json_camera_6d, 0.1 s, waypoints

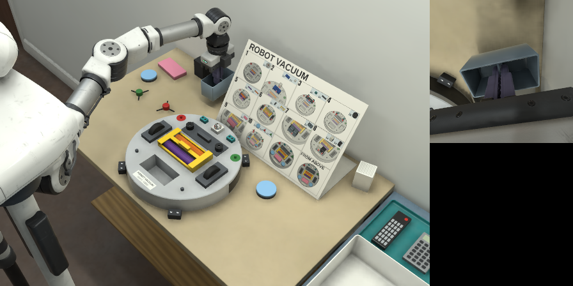R 10 -210 1633, 1 69 73, 68 -54 50, 2. Base. Camera 1906, 0 -70 -72
{"arm": {"position": [0.010, -0.210, 1.633], "rotation": [-0.731, -0.489, 0.475, 0.682, -0.537, 0.496], "gripper": 0.002}, "base": [0.000, 0.000, 0.000]}

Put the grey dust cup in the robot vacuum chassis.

{"arm": {"position": [-0.036, -0.206, 1.570], "rotation": [-0.730, -0.493, 0.474, 0.684, -0.530, 0.501], "gripper": 0.000}, "base": [0.000, 0.000, 0.000]}
